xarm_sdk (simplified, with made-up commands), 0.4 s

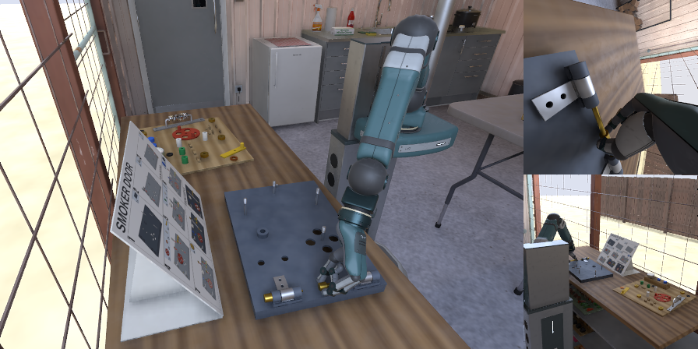R 518 -507 46, -16 -56 -81, 99 -6 -15, 3, tips 17 33 124, 17 59 125, 7 45 63. Base. Camera 888 -766 581, -80 26 -53, 30 95 1
arm.set_servo_cartesian([518.0, -506.6, 45.7, -169.6, 34.3, 92.2])
arm.set_gripper_position(31)
arm.move_thumb(16.7, 33.4, 124.3)
arm.move_index(17.1, 58.7, 125.4)
arm.move_middle(6.7, 45.1, 62.6)
base.move(0.0, 0.0, 0.0)

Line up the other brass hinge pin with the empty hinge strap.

arm.set_servo_cartesian([518.9, -494.7, 45.0, -170.1, 33.9, 91.9])
arm.set_gripper_position(0)
arm.move_thumb(19.0, 50.4, 118.4)
arm.move_index(19.0, 41.8, 118.9)
arm.move_middle(6.7, 45.2, 62.5)
